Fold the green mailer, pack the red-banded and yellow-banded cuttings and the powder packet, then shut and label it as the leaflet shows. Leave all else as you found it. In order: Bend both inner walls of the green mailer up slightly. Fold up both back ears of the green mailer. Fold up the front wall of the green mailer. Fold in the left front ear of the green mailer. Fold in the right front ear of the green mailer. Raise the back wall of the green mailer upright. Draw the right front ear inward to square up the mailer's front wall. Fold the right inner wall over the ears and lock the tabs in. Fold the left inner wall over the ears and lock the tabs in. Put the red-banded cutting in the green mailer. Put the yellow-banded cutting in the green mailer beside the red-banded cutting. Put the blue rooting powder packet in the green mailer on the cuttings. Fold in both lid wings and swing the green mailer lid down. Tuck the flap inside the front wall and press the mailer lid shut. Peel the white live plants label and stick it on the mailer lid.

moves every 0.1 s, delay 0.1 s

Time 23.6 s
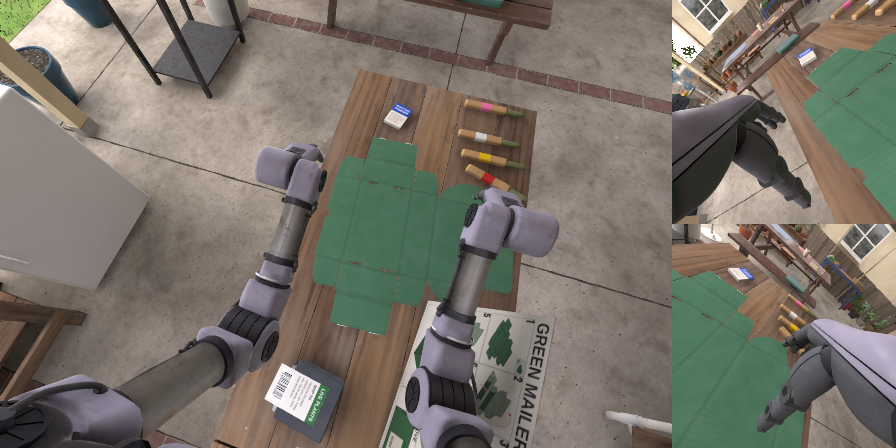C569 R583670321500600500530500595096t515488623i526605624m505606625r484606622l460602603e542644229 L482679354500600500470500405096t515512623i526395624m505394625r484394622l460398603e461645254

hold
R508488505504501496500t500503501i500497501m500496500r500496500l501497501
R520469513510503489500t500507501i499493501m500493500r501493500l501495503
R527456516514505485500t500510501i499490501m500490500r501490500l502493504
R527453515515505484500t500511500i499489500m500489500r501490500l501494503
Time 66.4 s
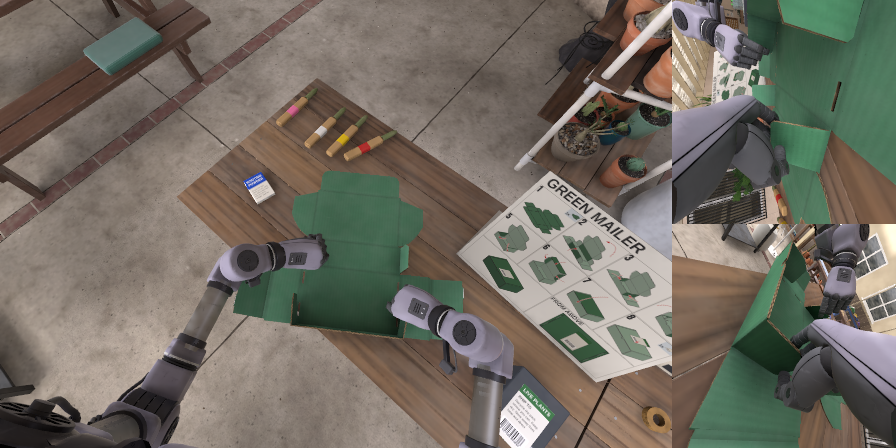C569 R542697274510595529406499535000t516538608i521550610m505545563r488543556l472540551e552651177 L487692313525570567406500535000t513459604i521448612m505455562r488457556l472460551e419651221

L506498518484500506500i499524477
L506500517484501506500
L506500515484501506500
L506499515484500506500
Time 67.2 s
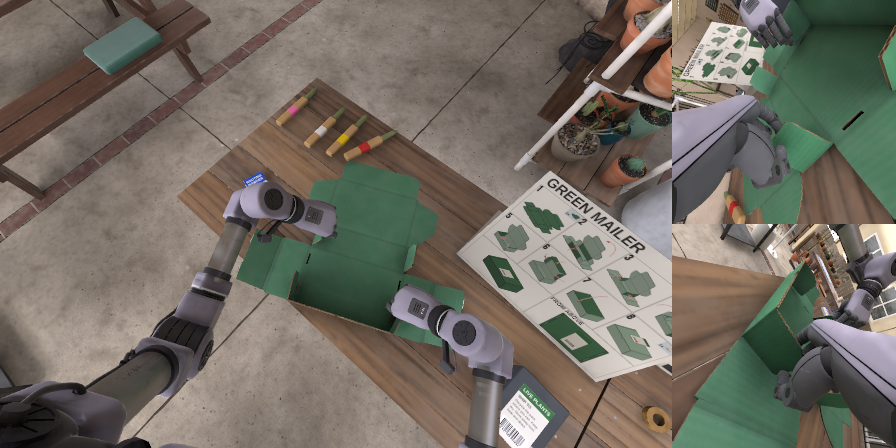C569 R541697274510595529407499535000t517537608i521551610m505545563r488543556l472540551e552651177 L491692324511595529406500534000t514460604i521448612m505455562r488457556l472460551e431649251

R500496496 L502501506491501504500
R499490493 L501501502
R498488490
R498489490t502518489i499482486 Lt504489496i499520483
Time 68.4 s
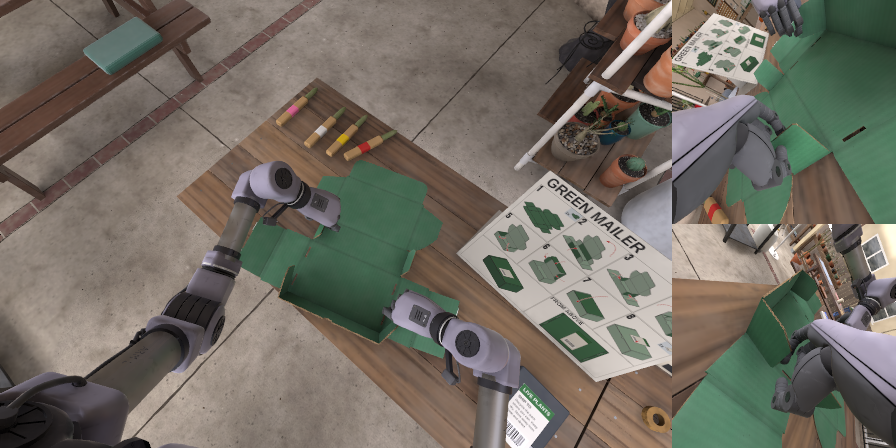C569 R541692270511595529406500535013t516526609i522564610m505544572r489541564l473538558e553650173 L492692326506598516406500535000t515462604i521445613m505455562r488457556l472460551e435646259

Rt500500499m500500501 Lt501514503i501488498r500501505l500501504
Rt500502499 Lt501510502i501493498m500500506r500501506l500501505
Rt500502500 Lt501506501m500500506r500501505l500501504
Lm500500505r500501504l500501504
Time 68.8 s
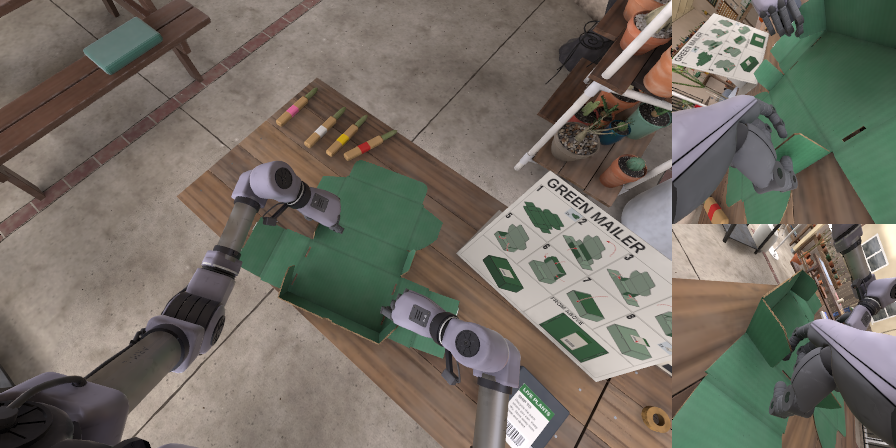C569 R541692270511595529406500535018t516523608i523569609m505543574r489540565l473538560e553650173 L492692326506598516406500535017t515477608i523432610m505456569r488458561l473461555e435646259

Lt500500501
R500498500t500498500i500502500 Lt500499500r500501501
R500489500 Lt500498500m500500501
R500479500i500502500
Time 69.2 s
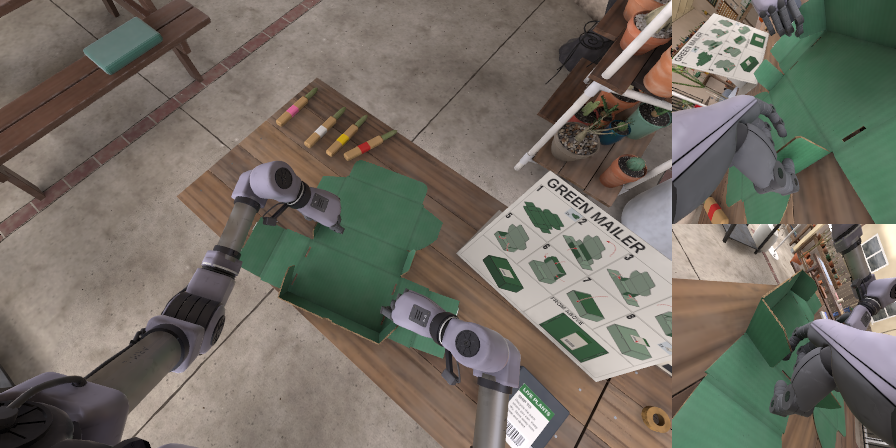C569 R541692270511595529406500535018t516524609i523569609m505543574r489540565l473538560e553650173 L492692326506598516406500535019t516478609i523432610m505456574r489460565l473462559e435646259

R500472500t500495500i501505500
R500471500t500492501i501507501
R500481500t500492503i501508503
hold
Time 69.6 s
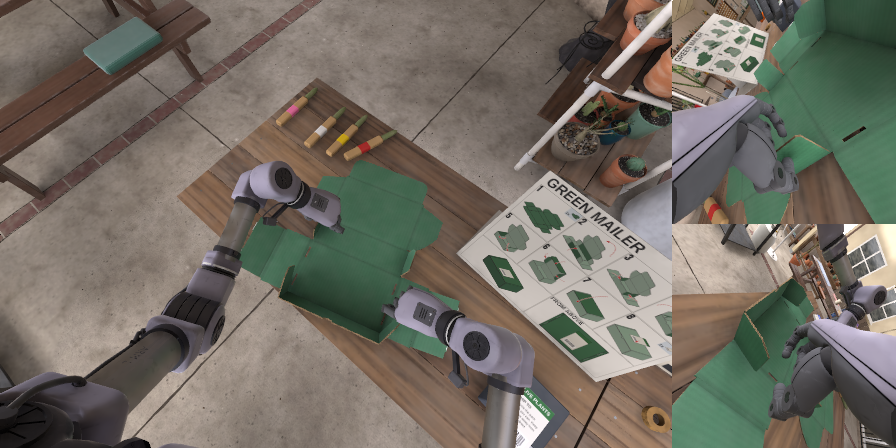C569 R541681270511595529406500535025t516518609i523575610m505543574r489540566l473538560e556650174 L492692326506598516406500535018t516477608i523432610m505456574r489460566l473462559e435646259

R500499500
hold
hold
hold
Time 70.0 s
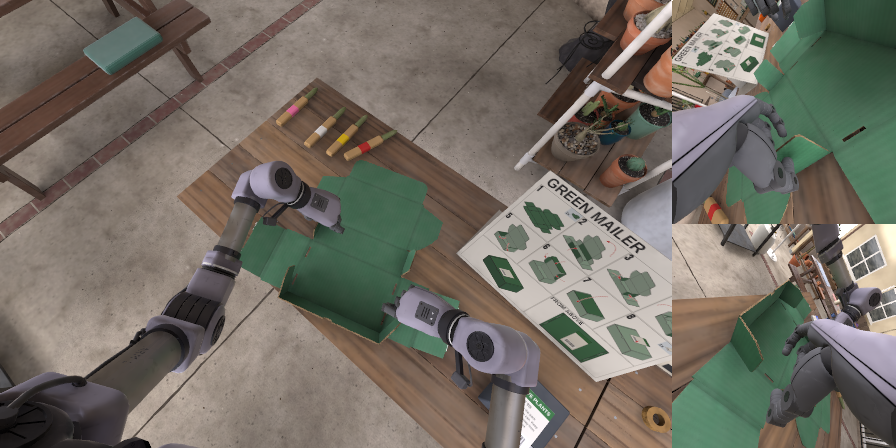C569 R541679270511595529406500535033t515513611i524580612m505543574r489540566l473538560e557650175 L492692326506598516406500535018t516477608i523432610m505456574r489460566l473462559e435646259

L501500500
R500500501
L501500500
hold
hold
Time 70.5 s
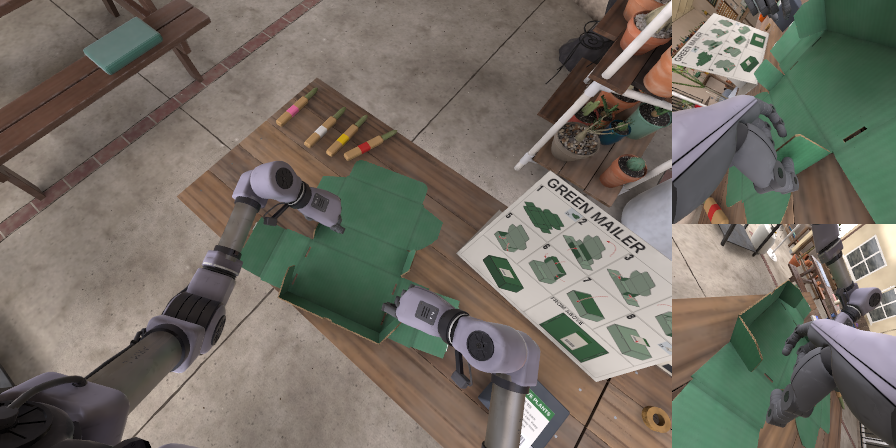C569 R541679270511595529406500535033t515513611i524580612m505543574r489540566l473538560e557650175 L493692326506598516406500535018t516477608i523432610m505456574r489460566l473462559e435646259

R476489503489503504500t500497504i500503505 L496500504498503500500t500497500i500502500
R453482509479505508500t500493509i501507509 L491500507497505501500t500498499i500502499
R447497522476503509500t500492511i501508511 L490498509498504502500t500493498i499507497m500500498r500500498l500500499
R456518525477499507500t500495508 Lt501489496i499511495m500500497r500500497l500500497
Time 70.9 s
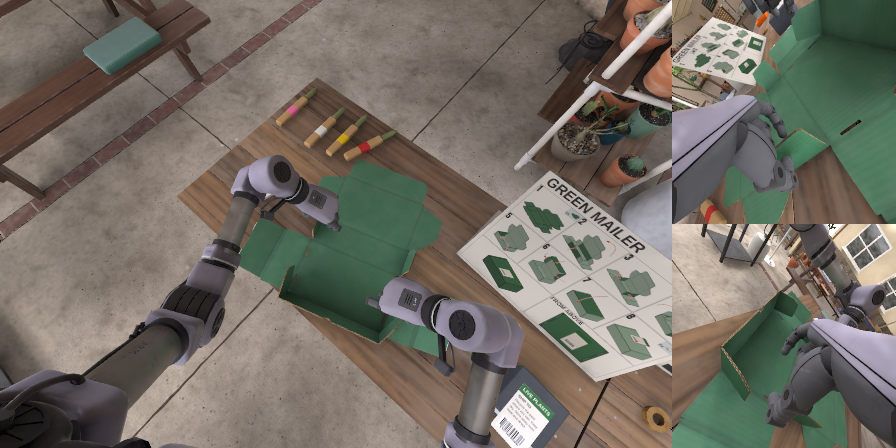C569 R528675272505599510408500539041t515509618i524585619m505543574r489540566l473538560e545653184 L490692328506599514408500539015t516475608i523434609m505456574r489460566l473462559e435644262

R474531517486498504500 Lt500501501i500499501m500500501r500500501l500500501
R487538508i500500501 Lt500503501i500497502m500500502l500500501
R495541502t500499501 Lt499505502i500493503
R497539501501500500500
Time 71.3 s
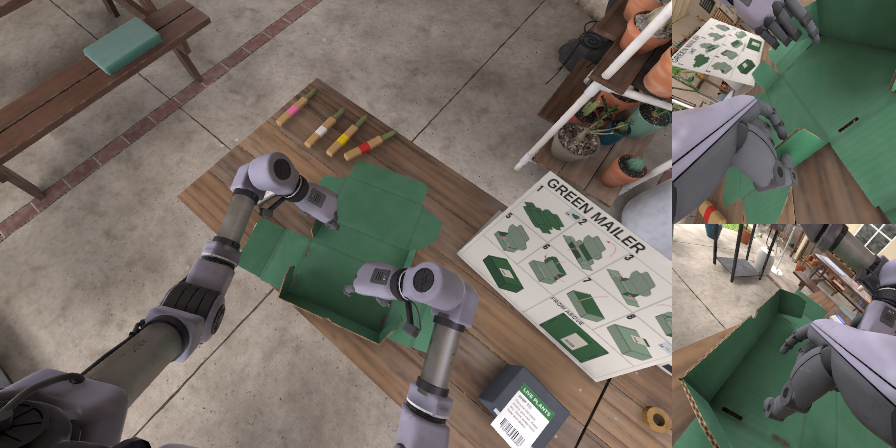C569 R518690278500600492407503537046t515506624i524589625m505543574r489540566l473538560e532652199 L490692328505599513408500540012t516473608i522436609m505456574r489460566l473462559e435644264

R498532501
R499524500 Lt500499500i500502500
R501514500 Lt500495500i499505500
R502514498t499500500
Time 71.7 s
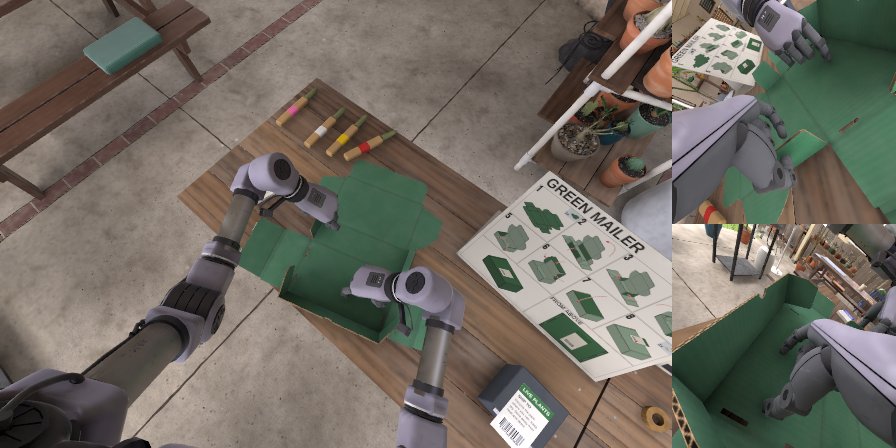C569 R516699279498600493407501536047t516503624i524587624m505543574r489540566l473538560e532652198 L490692328505599513408500540013t515473608i523435609m505456575r489460566l473462559e435644264

Ri500502501 Li499505500
Rt498501500i500503501 Lt500498500i499505500
Lt500498500
Lt500498500i499505500
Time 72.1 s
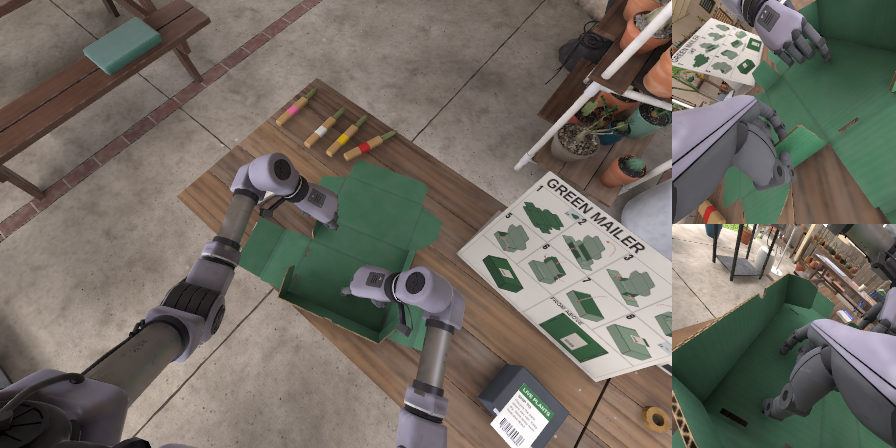C569 R516699279498600493407501536047t516503624i524587624m505543574r489540566l473538560e532652198 L490692328505599513408500540005t515469608i522442609m505456575r489460566l473462559e435644264

Ri500503501 Lt500497500i499505500
Rt497501500i500504501 Lt500502500i499505500
Li499505500
Rt497502500 Lt501497499i500502499m500500499
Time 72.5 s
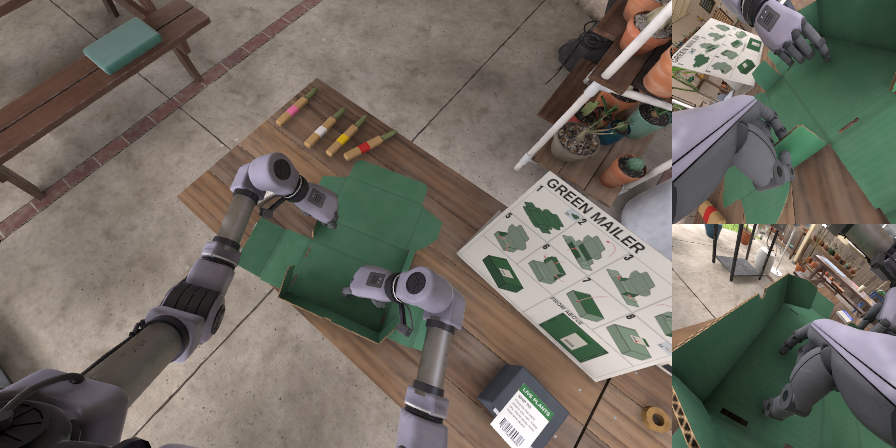C569 R516699279498600493407500536047t516504624i524587625m505543574r489540566l473538560e532652198 L490692328505599513408500540001t515468608i521447610m505456575r489460566l473462559e435644264

Ri500504501 Lt501487495i499508494m500500497r500500498l500500498
Rt496501500i500505501 Lt503478490i499515488r500500497
Lt504475487i499517486m500500497r500500497l500500497
Lt504476486m500500497r500500497
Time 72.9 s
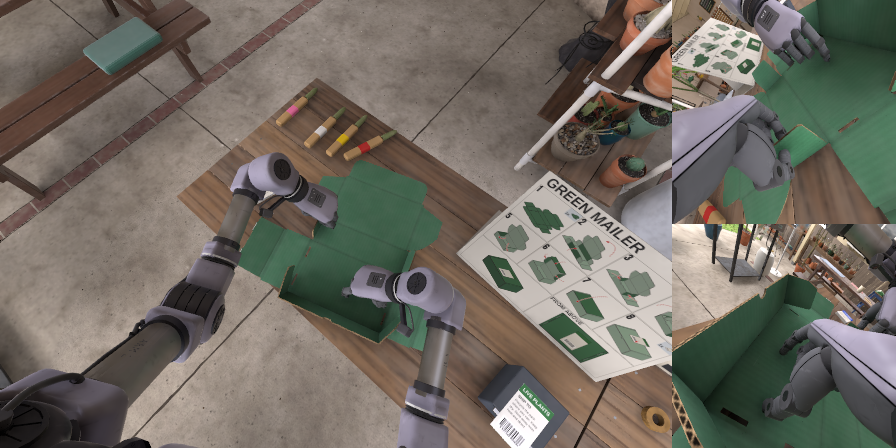C569 R517699279497600494407500536047t516504623i524587625m505543574r489540566l473538560e533652198 L490692328505599513408500540000t516466608i521452607m505455573r489460564l473462557e435644264

Lt504475486i499517487r500500497l500500498
Ri501506499 Li499517486m500500497r500500497l500500498
Rt495502500 L499500499m500500497r500500497l500500498
Ri501507499 L494500500501501499500t504475484m500500497r500499497l500499498
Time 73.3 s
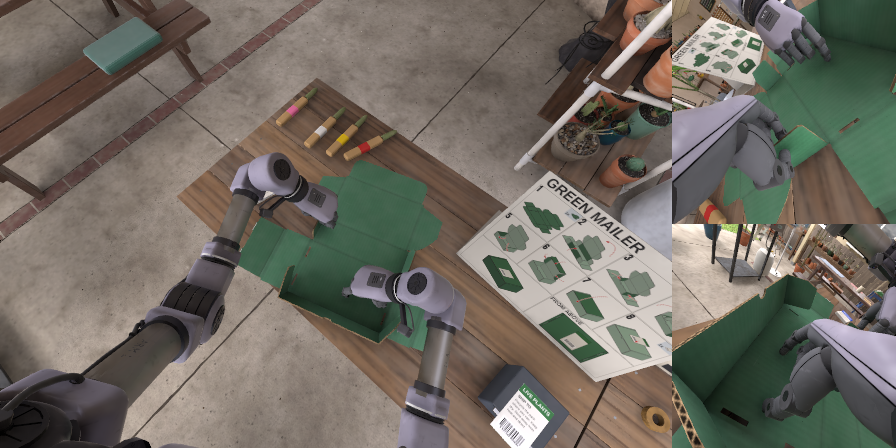C569 R517699279497600494407500537047t516504623i524588625m505543574r489540566l473538560e533652198 L490692328505599513408499539000t516465609i521452608m505454571r489460560l473462555e435644264

L487499500
L482498499502501499500t504476484m500500497r500499498l500499498
L481497496504501498500
Rt494500500 L486496488505501498500
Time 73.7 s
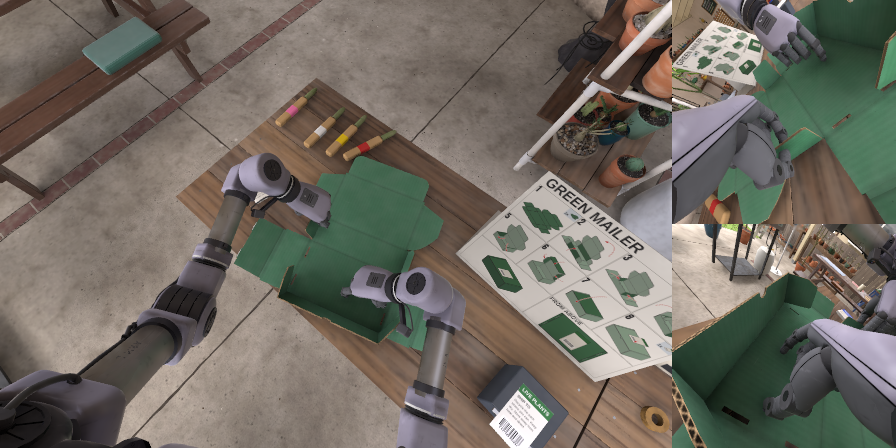C569 R517699279498600493407501537046t515506623i524590624m505543574r489540566l473538560e532652198 L486691328508598516408501539000t516465609i521450608m505454567r488459558l473461553e431644263

L491494481506501499500m500500497r500499499l500499499
Rt496498501i500502501 L495495475507501498500
Rt496497501 L496497473506501498500i499519483r500499499l500499499
Rt496496501i500500501 L493502472505501498500m500501498r500499499
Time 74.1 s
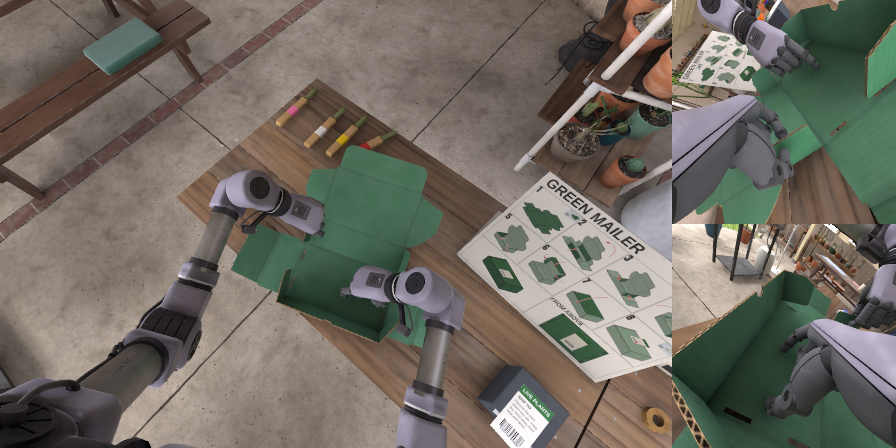C569 R516699279498600493407501536046t515507624i525592625m505543574r489540566l473538560e532652198 L483688322511596526408500539000t515464608i521450610m505454564r488458557l472460552e425647253

Rt496496500i500500501 L491507473505501498500t505478486i499521480
Rt496495499i500499500 L490512474504501498500
L491516476504501499500t504479488i498521481
Rt496495499 L492518480504501499500t504477487i499520483
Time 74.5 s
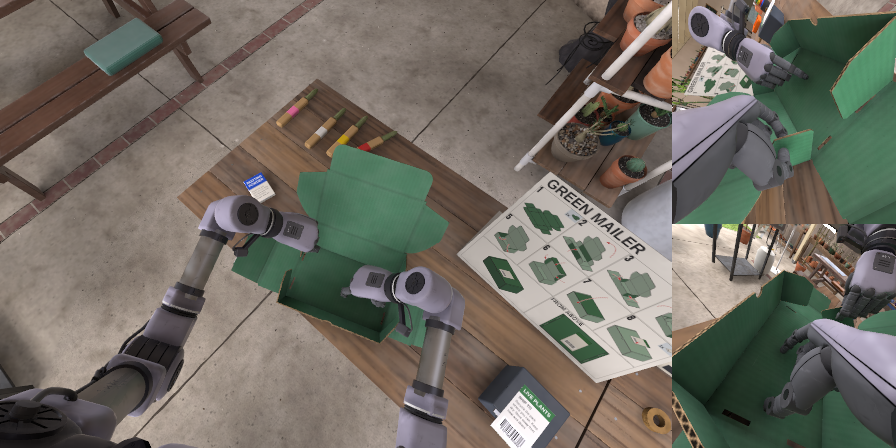C569 R516699279498600493407501537047t515505624i524591625m505543574r489540566l473538560e532652198 L481688313515593534408501539000t516464607i521450609m505455563r488457556l472460551e418649241

Ri500499501 L494518484503501499500
L496517488502501499500
L498515491502501500500
L500513494
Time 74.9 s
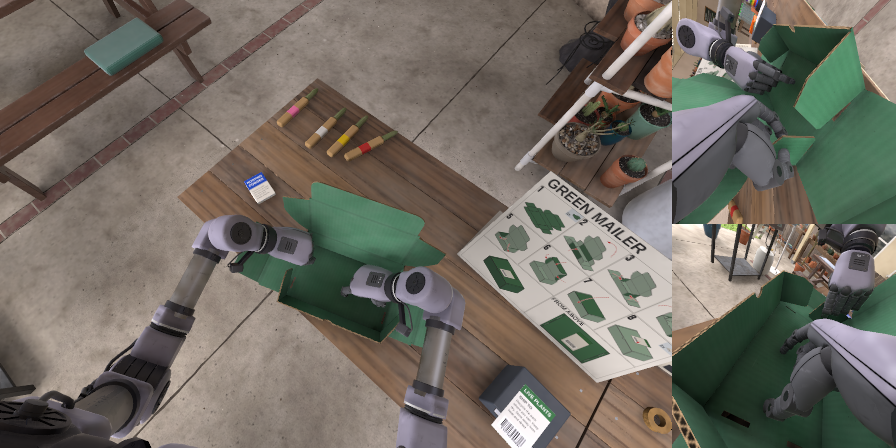C569 R516699279498600494407500537047t515504623i524589625m505543574r489540566l473538560e532652198 L478693308517591538408501539000t515465607i521451609m505454561r488457556l472460551e413649233

Rt497497500
hold
Ri500499500 L502507499499501500500
hold
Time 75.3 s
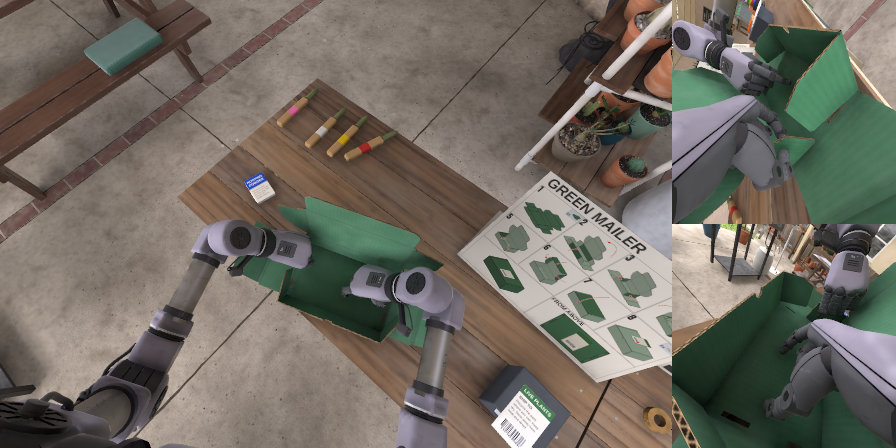C569 R516699279498600494407500537047t515504624i524589625m505543574r489540566l473538560e532652198 L478693307517590540408500539000t515465608i521451609m505454560r488457556l472460551e413649231

hold
hold
R504497496
R504478496t499500498i500497498
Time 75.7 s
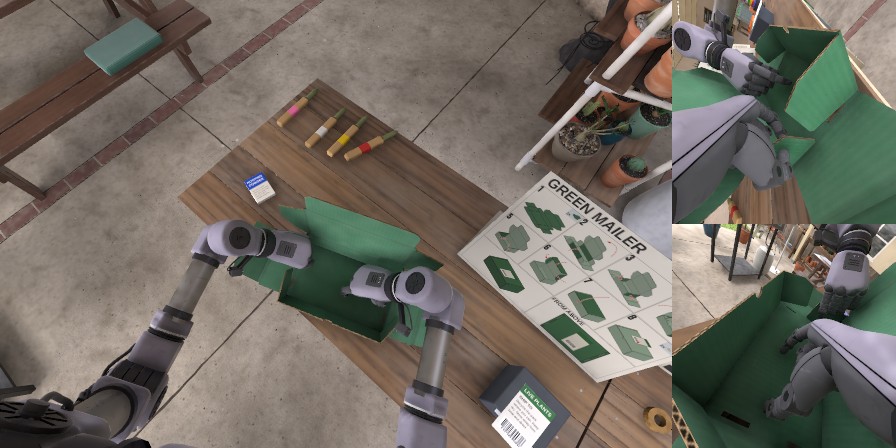C569 R516699279499600493407501537049t514503624i524590625m505543574r489540566l473538560e532652198 L478693307517590540408500539000t515465608i521451609m505454560r488457556l472460551e413649231

R502454499t502507493i499494493
R503443498501500499500t503511489i500492488
R519461487510499496500t502511487i499491487
R535485475519499494500t501511491i499491491
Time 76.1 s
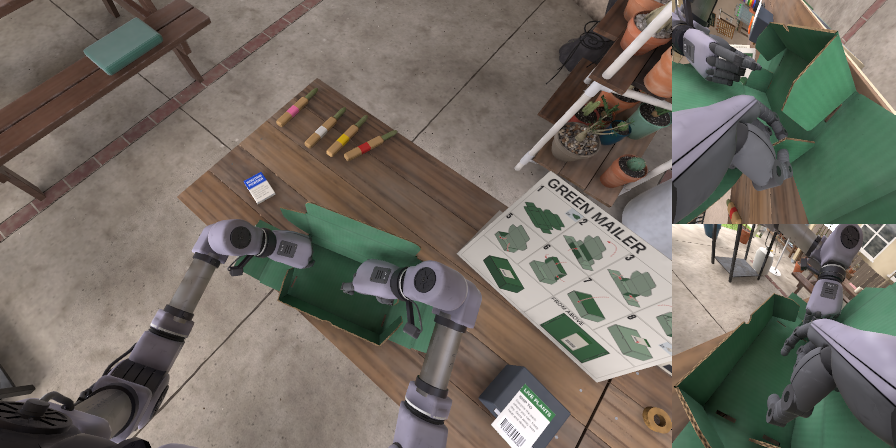C569 R518680278500600496407502537036t515511615i524581616m505543574r489540566l473538560e530652199 L478694307517590539408500540000t514464608i521452609m505454560r488457556l472460551e413649231

R543496468523499492500t500510495i499490496
R540500471522498492500t501504500i500497499
R524515482514499495500t501515496i499486495m500500497r500500498l500500498
R509531493t500502500i500498500m500500501r500500501l500501500
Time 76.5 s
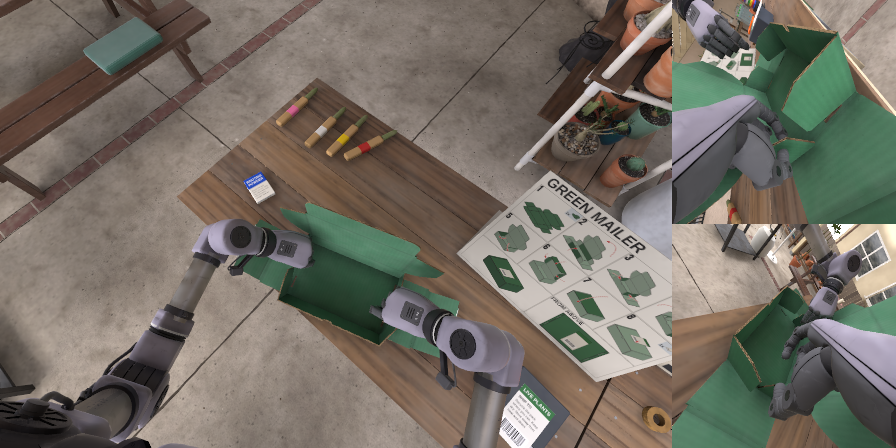C569 R535679268511596527406501535022t516521609i523571610m505543574r489540565l473538560e547651176 L478694307517590539408501540000t514464608i521451609m505454561r488457556l472460551e413649231

R500533499501500500500t500502500i500496501m500500501l500500501
R500526499t500497501i500500502l500500501
R500514499t500501500i500496501
Rt500503500i500495500
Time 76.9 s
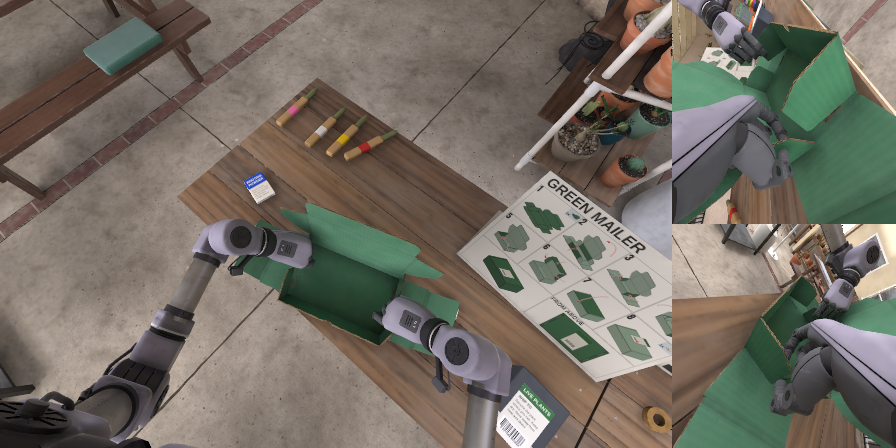C569 R535692267511595528407500536015t516525609i523566609m505543574r489540566l473538560e547650170 L478694307517590539408500540000t514464608i521451609m505454561r488457556l472460551e413649231

Rt500504500i500495500
Rt500504500i500495500
Rt500504500i500495500
Ri500495500
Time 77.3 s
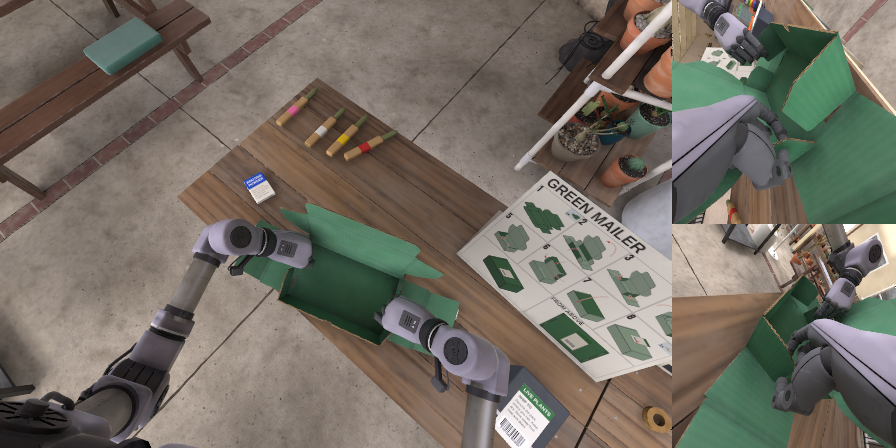C569 R535692267511595529407500536008t516529609i522560610m505543574r489540566l473538560e547650170 L478694307517590539408500540000t514464608i521451609m505454561r488457556l472460551e413649231

Rt500503500i500495500
Rt500504500i500495500
Rt500504500i500495500
Rt500505500i500495500
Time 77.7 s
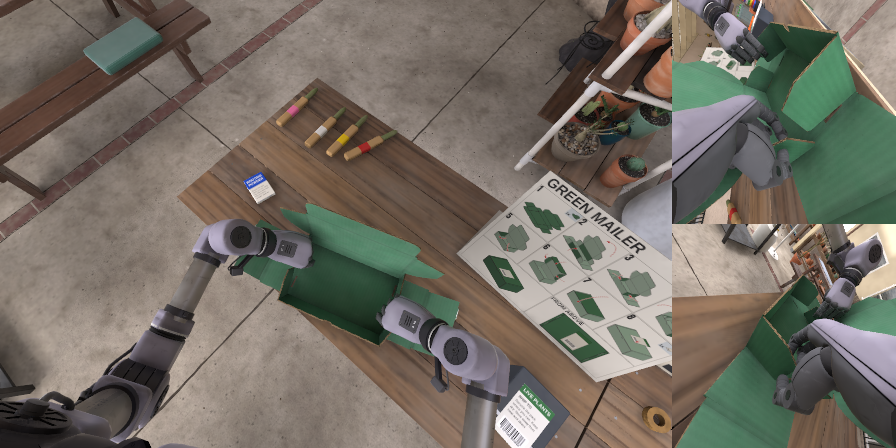C569 R535692267511595529407500536001t516533609i521554610m505543574r489540566l473538560e547650170 L478694307517590539408500540000t514464608i521451609m505454561r488457556l472460551e413649231

Rt500501499i500499499
Rt501510495i499491494m500500498r500500498l500500499
Rt503518489i499484487m500500497r500500497l500500497
Rt503522486i498480483m500500497
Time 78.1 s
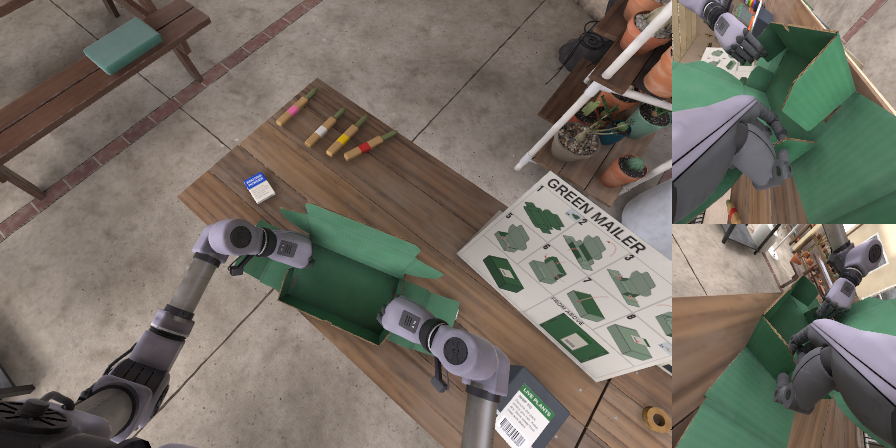C569 R535692267511595529407500536000t516535608i521552610m505544573r489541566l473538559e547650170 L478694307517590539408500540000t514464608i521451609m505454561r488457556l472460551e413649231

Rm500500497r500500497
Rt503523486i498478482m500500497r500500497l500500498
Rm500500497l500500498
R502501498m500500497r500500497l500500498
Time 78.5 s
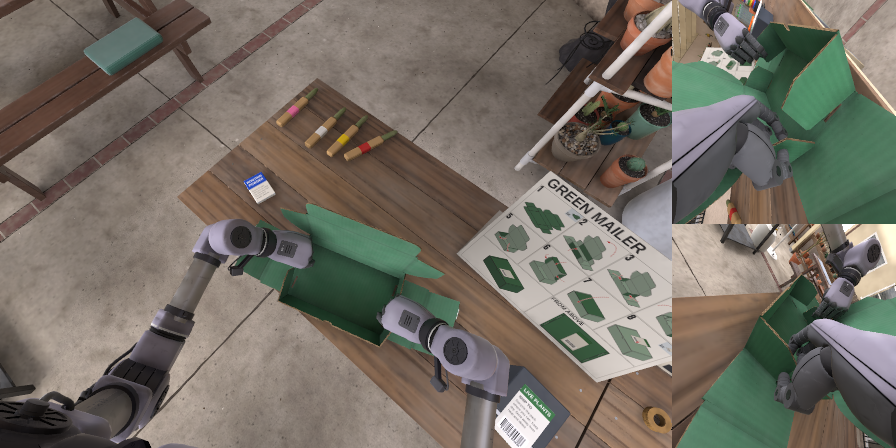C569 R535692267511595529407500536000t516536608i521552610m505544569r489541562l473538556e547650170 L478694307517590539408500540000t514464608i521451609m505454561r488457556l472460551e413649231

R501501499t504522486m500500497l500500498
R493502506
R482503512m500500497r500501497l500501498
R473504512
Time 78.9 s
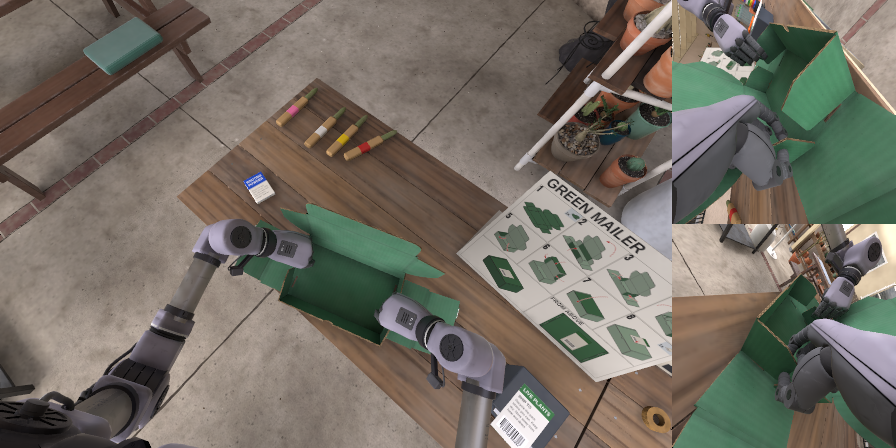C569 R533692270511595529407500536000t514537608i521551609m505544566r489541559l473538554e545650171 L478694307517590539408500540000t514464608i521451609m505454561r488457556l472460551e413649231

R473505508
R494505505i499481484m500501498r500501499l500501498
R516504505
R524506504
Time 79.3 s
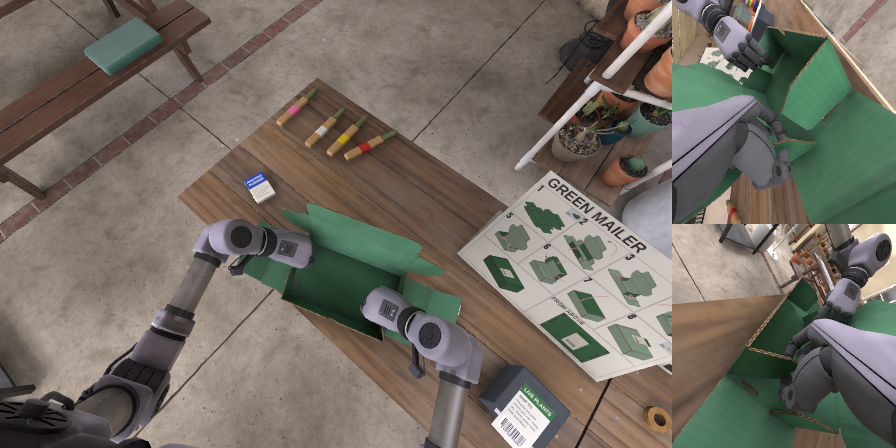C569 R526693273511595528407500536000t513537607i521550609m505544564r488542557l473539552e534651176 L478694307517590539408500540000t514464608i521451609m505454561r488457556l472460551e413649231

R517509503 L499505499500500501500
R509511502 L498504499504499499500
R505511502 L499504499508498497500
R502509500t503520489r500501499l500501500 L499503499510497496500
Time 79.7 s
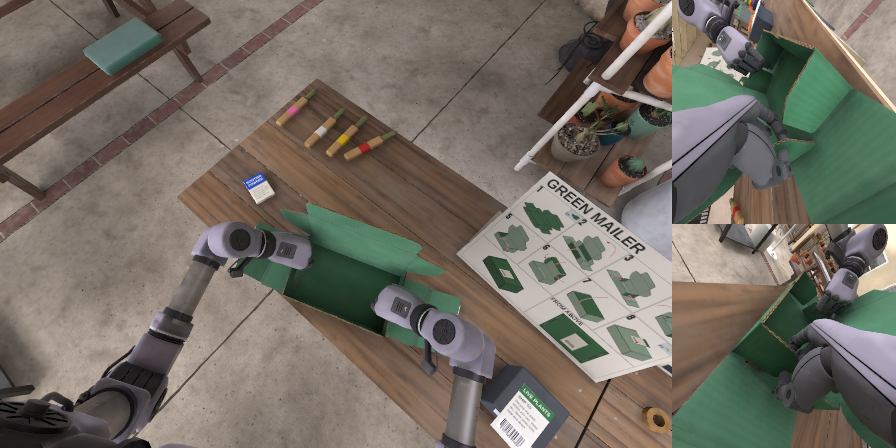C569 R532696274510596528407499536000t516538607i521550609m505545564r488542556l472539551e542652177 L478694307518588543408500539000t514464608i521451609m505454561r488457556l472460551e413649230

L499502499512497495500
L499501498516498494500
L499501498520499493500
L499502498522499492500t507477485
